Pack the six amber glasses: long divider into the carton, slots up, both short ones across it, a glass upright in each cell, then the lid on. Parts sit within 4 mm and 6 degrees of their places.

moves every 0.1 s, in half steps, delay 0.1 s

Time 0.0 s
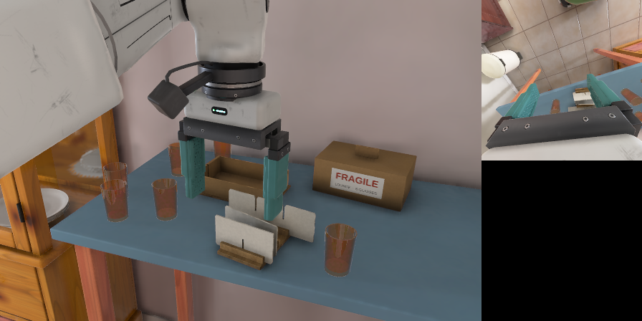C523 R494559357500600500413500549094e458513280

hold
B503498503
B512493512
B520489520
B522488522
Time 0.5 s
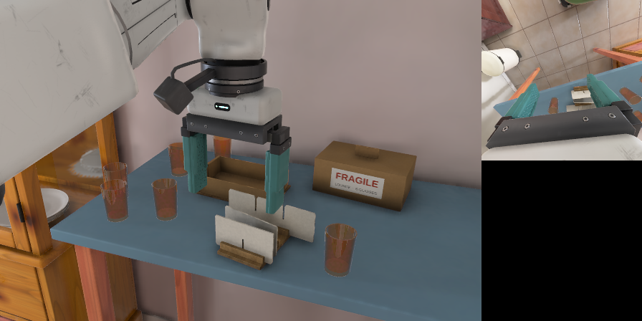C523 R495559365500600500411500546094e462513286

B516491516
hold
hold
R499498499
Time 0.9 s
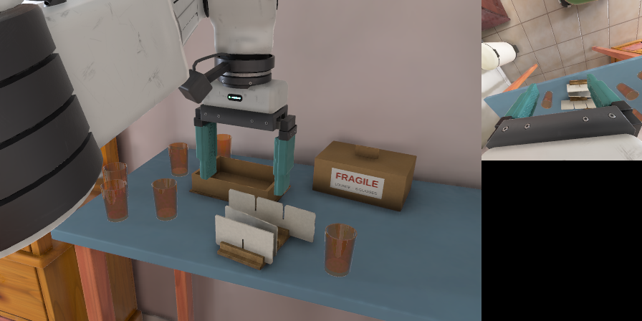C523 R497559371500600500410500543094e466513292

hold
hold
hold
R504508520500496500460
R509516541500488500460
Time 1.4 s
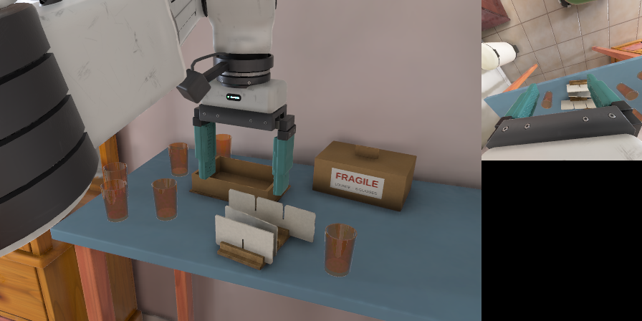C523 R497559371500600500410500543094e466513291

R515524559500470500460
R517528568500452500500
R517530577500440500460
R517530580500434500460e544518571
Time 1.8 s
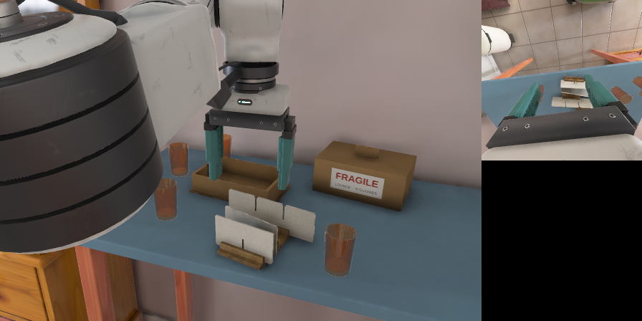C523 R499564382500600500403500524083e474517301

R520530580501432499460e538514569
R520532580501432499460
R519530578501432499500
R517530580501432499500
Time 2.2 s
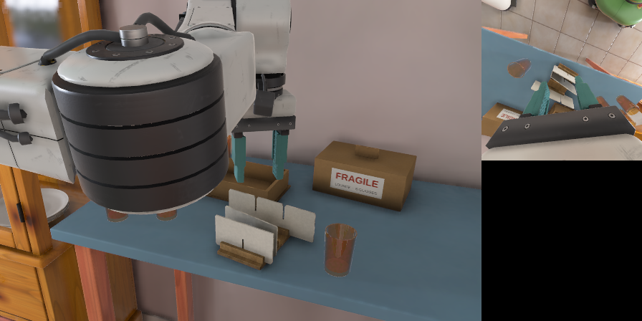C523 R504571399499600500403499476047e482521316

R517532580500434500500e524512578
R520532580500434500500e520510574
R520530577501438499500e515514573
R517532571501446499500e511516566
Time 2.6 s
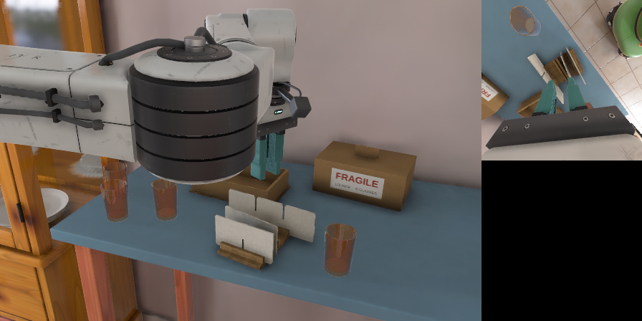C523 R508577416499600499426499433025e487524332

R513530557501464499500e507514558
R509528541501484499500e504512538
R505520521
R502512507500498500500
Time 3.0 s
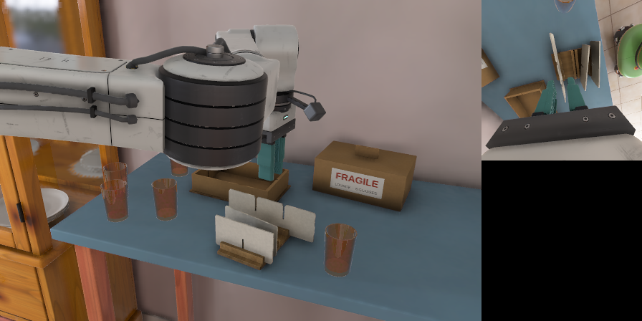C523 R511584428500600500447500415025e489527345

R500508500500500500500
R500506500
hold
hold
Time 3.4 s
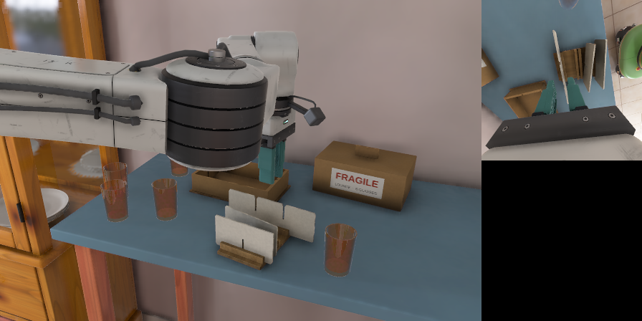C523 R511586429500600500448500415025e489528346

hold
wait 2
R499514499
R499530499
R499540499
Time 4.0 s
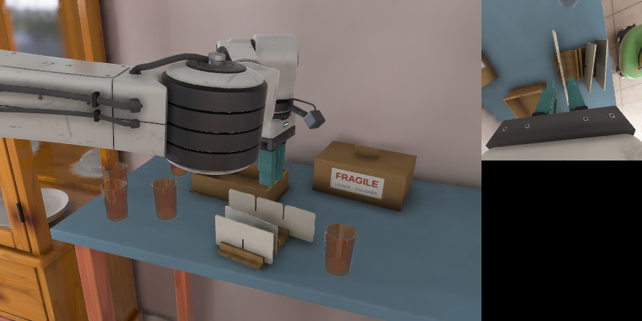C523 R511588429500600500447500415025e489529346

R499540499
R499544499
R500542500
R500536500
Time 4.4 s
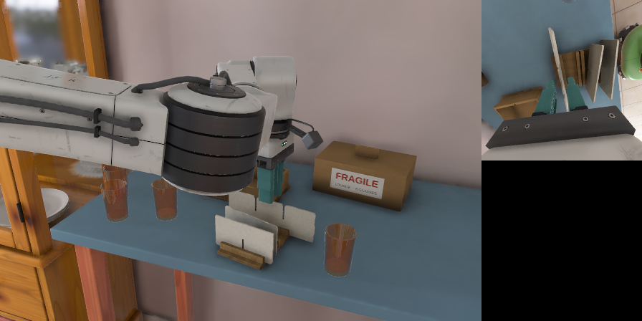C523 R511598429500600500447500415025e488535346

R500526500
R499514499
hold
R500500500
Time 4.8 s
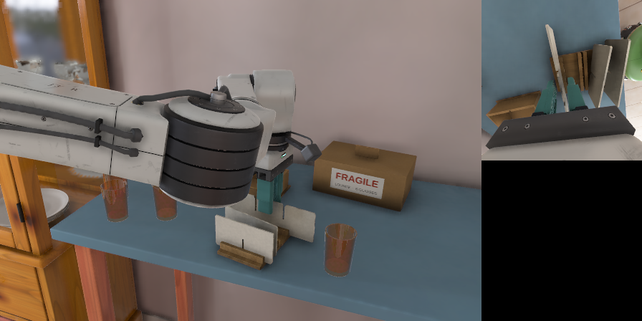C523 R510602429500600500447500415025e488538346

hold
R500498500500500500475
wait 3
R500500500
hold
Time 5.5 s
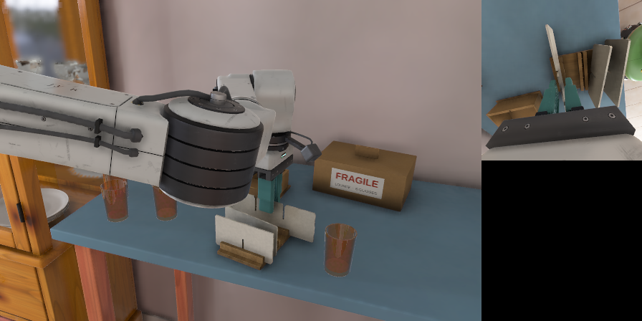C523 R510602429500600500447500415012e488538346

hold
hold
R500496500
R499482501e503484500
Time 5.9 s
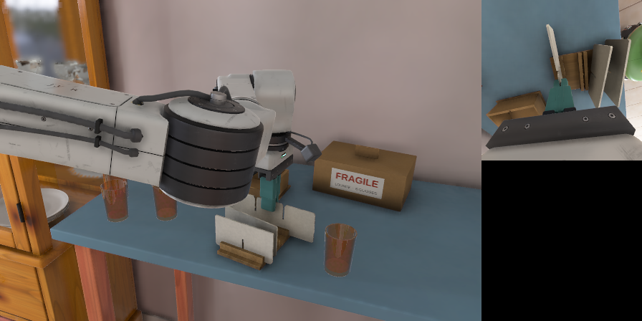C523 R510602429500600500447500415002e488538346

R499466504e506474505
R495448517
R489438533
R479448559500498500500
